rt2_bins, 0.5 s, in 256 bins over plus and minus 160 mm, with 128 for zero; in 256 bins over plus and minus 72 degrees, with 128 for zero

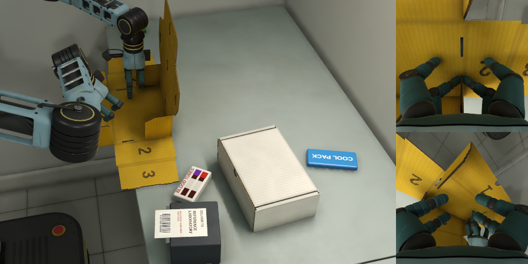R 370 0 83, 25 21 -94, -69 72 -3, 40, tips 19 -28 112, 19 28 112, -19 28 112, -19 -28 112. L 473 190 15, -7 0 -100, 5 100 0, 77, tips 19 47 131, 19 -46 131, -19 -7 125, -19 7 125. Base. Camera 386 -1104 1003, 16 72 -68, 97 -22 -1

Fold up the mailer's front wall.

0 101 185 102 95 120 174 164 128 128 128 128 128 128 128 128 128 128 128 128 128 129 128 128 128 128 81 128 128 128 128 128 128 128 128 128 128 128 128 128 128 128
